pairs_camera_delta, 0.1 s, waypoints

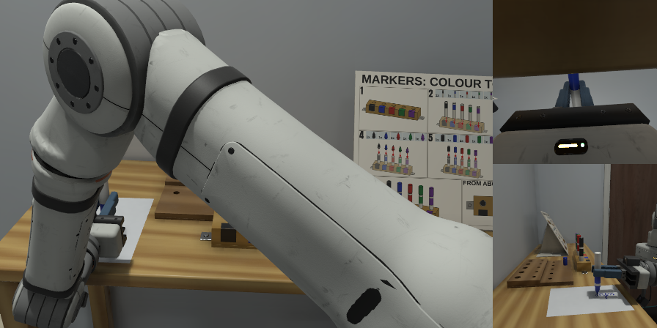R -241 61 756, 4 -49 87, -100 -4 2, 17. Base. Camera 463, 4 -90 -43

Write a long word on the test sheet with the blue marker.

position x=+6 y=-1 z=+4 rotation rx=+0.0 ry=+0.1 rz=+0.0 grip=-17 | base forward=+0 left=+0 turn_left=+0.0
